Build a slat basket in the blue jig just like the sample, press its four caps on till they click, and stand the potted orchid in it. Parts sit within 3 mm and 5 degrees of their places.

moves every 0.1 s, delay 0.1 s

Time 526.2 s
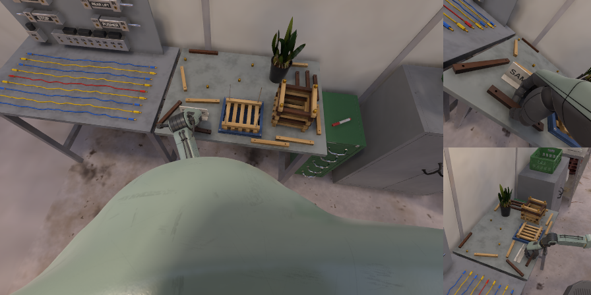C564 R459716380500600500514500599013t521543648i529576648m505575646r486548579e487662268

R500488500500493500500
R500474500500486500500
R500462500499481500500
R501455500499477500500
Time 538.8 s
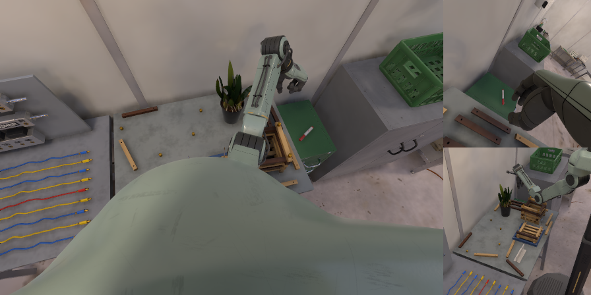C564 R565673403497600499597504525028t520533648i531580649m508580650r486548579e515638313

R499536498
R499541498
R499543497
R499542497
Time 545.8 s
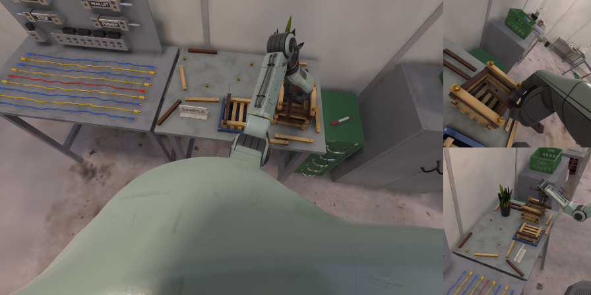C564 R567668390492600503598509485012t521543648i528575648m504573648r486548579e516638312

hold
hold
hold
hold
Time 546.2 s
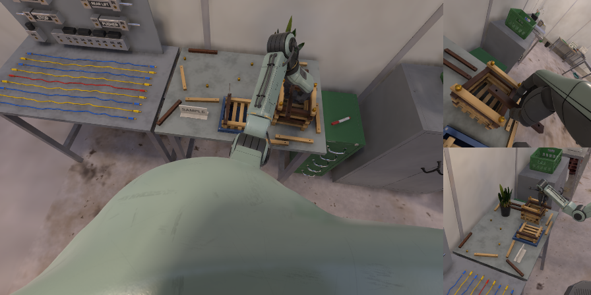C564 R567669390492600503598509485012t521543648i528575648m504573648r486548579e516638312

R498500501
R486501505500498500500
R472503510500495500500
R459505515500493500500
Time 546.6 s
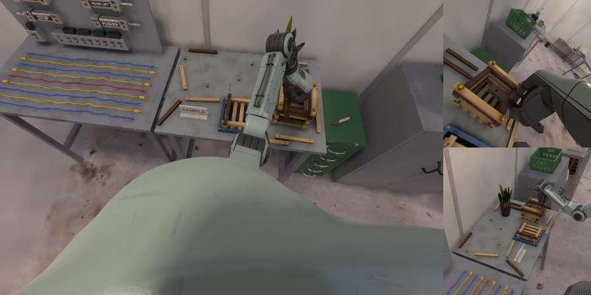C564 R566669390492600503599509485012t521543648i528575648m504573648r486548579e515638312

R453505518500492500500
R455505518500493500500
R462504515500494500500
R473503510500495500500
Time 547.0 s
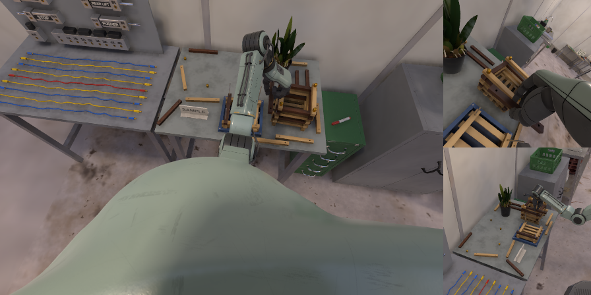C564 R549671397492600502600508496012t521543648i528575648m504573648r486548579e507639313

R482501506500496501500
R491500503
hold
hold
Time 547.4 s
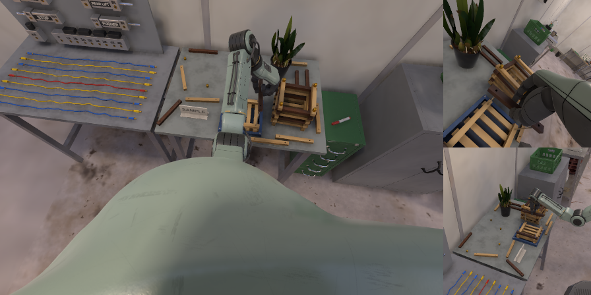C564 R537672401491600501600509502012t521543648i528575648m504573648r486548579e503639314

hold
hold
R500500500
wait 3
R501504497501502498500
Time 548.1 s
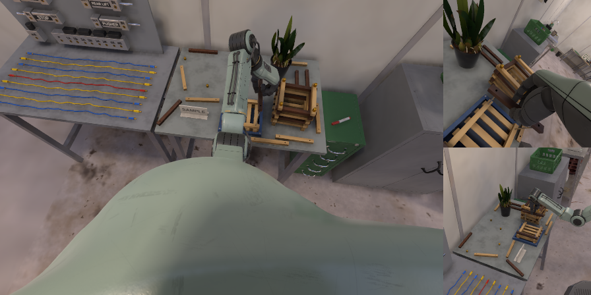C564 R537672401491600501600509502012t521543648i528575648m504573648r486548579e503639314

R502508494501504497500
R501510494500504498500
R500510496
R500510498500501499500
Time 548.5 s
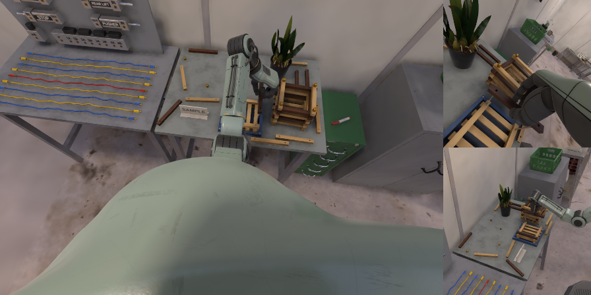C564 R538675400494600502600506498012t521543648i528575648m504573648r486548579e502640313

R501508500
R500505500
hold
hold
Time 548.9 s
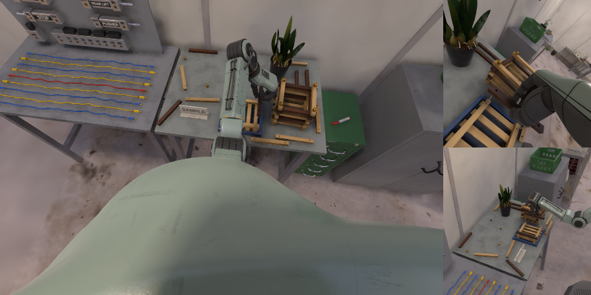C564 R538678399495600502600505497012t521543648i528575648m504573648r486548579e502641311

hold
R500512500
R500524500
R500533500
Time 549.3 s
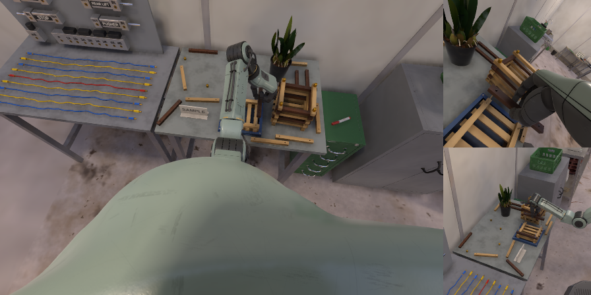C564 R538682399495600502600505497012t521543648i528575648m504573648r486548579e502641311

R500536500
R500536499
R500531499
R500522500
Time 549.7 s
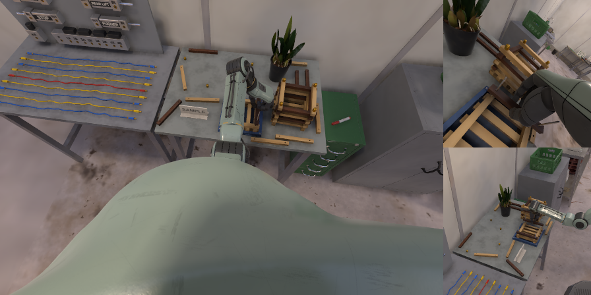C564 R538698399495600502600505497012t521543648i528575648m504573648r486548579e502643309

R500513500
R500506500
hold
hold
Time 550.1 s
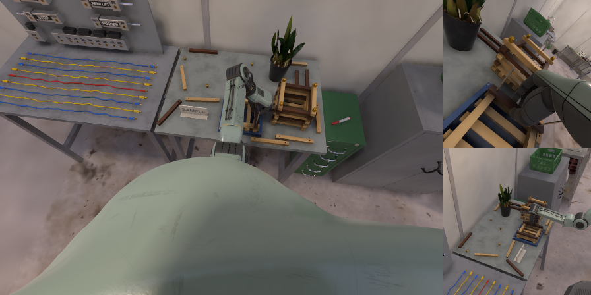C564 R538703399495600502600505497012t521543648i528575648m504573647r486548579e502643309

Rt500513496i500494498m501494498
Rt500504499i500498499m500498499
Rt500499500i500501500m500501500
hold
Rt500499500i500501500m500501500
Ri500501500m500501500
Rt500497500i500503500m499503500
Rt499491500i500508501m500507501
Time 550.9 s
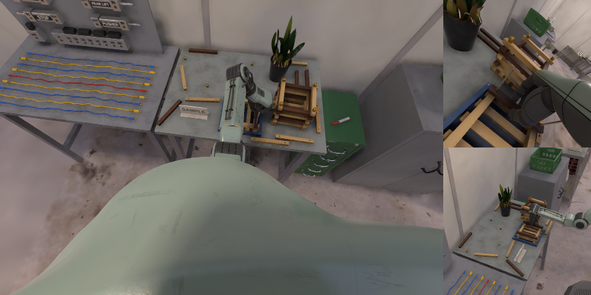C564 R538703399495600502600505497017t521540648i528577648m504575648r486548579e502643309

Rt499488500i501508501m502508501
Rt499491500i502506501m503506501
Rm503502501
Rm502501501
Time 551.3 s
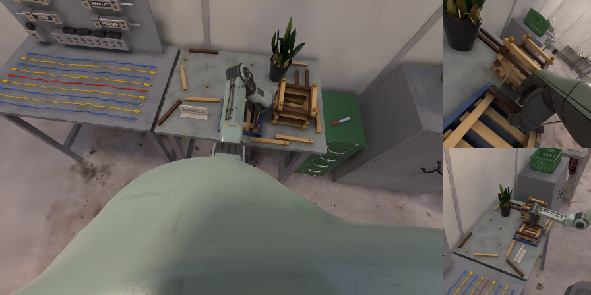C564 R538703399495600502600505497035t520530648i529585649m506583649r486548579e502643309

Ri501499500
Ri501498500
Rm501500500
hold
R500497500500499500500
R500487500500493500500
R500476500500486499500
